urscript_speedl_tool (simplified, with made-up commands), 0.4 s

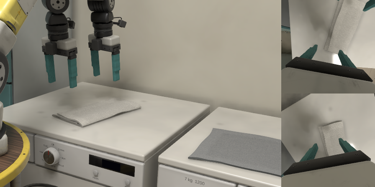R -106 337 1452, 8 99 10, 77 0 -64, 85. L -240 337 1330, 7 99 9, 82 0 -57, 85. Camera 458, 1 27 96, 100 -5 0

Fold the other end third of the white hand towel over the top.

right: speedl(in_tool([-0.133, 0.079, -0.113, 0.00, -0.23, -0.02]), a=5)
right: rq_move(57)
left: speedl(in_tool([-0.024, -0.025, -0.099, -0.01, -0.11, 0.03]), a=5)
left: rq_move(58)
